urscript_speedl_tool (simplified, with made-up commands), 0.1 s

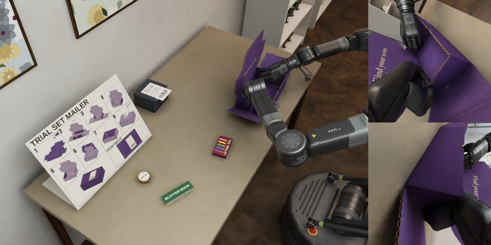R 379 1068 1310, -61 63 48, -61 0 -79, 0, tips 15 35 123, 21 47 124, 3 50 123, -13 51 121, -28 51 110. L 275 1050 1112, -30 94 18, -50 1 -87, 0, tips 18 -36 106, 19 -50 108, 7 -45 63, -10 -43 56, -22 -42 51. Base. Camera 1089, 0 73 69, 100 0 0

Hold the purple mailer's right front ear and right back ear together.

right: speedl(in_tool([0.000, 0.000, 0.000, 0.00, 0.00, 0.00]), a=5)
right: rq_move(255)
right: set_thumb([0.000, 0.000, 0.000])
right: set_index([-0.003, 0.011, 0.002])
right: set_middle([0.000, 0.000, 0.000])
right: set_ring([0.000, 0.000, 0.000])
right: set_little([0.000, 0.000, 0.000])
left: speedl(in_tool([-0.004, 0.002, -0.009, 0.00, 0.00, 0.00]), a=5)
left: rq_move(255)
left: set_thumb([-0.005, 0.065, 0.025])
left: set_index([-0.015, -0.070, 0.050])
left: set_middle([0.000, 0.000, 0.000])
left: set_ring([0.000, 0.000, 0.000])
left: set_little([0.000, 0.000, 0.000])
set_base([0.000, 0.000, 0.00])
